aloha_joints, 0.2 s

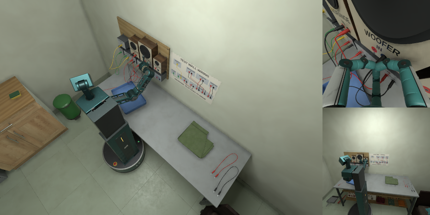R joints 106 68 71 86 -99 91, 124 -623 410, 56 -61 -56, -83 -39 -40, 0, tips 0 -10 137, 5 3 134, -9 5 138. Torso joints 555. Base. Camera -827 156 1620, 36 -37 -86, -73 -68 0
[1.846, 1.191, 1.241, 1.494, -1.732, 1.593, 0.00, 0.000, -0.010, 0.137, 0.005, 0.003, 0.134, -0.009, 0.005, 0.138, 0.555, 0.000, 0.000, 0.000]

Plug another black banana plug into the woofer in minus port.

[1.850, 1.185, 1.256, 1.499, -1.734, 1.603, 0.09, 0.000, 0.010, 0.120, -0.014, -0.008, 0.114, 0.016, -0.009, 0.111, 0.555, 0.000, 0.000, 0.000]
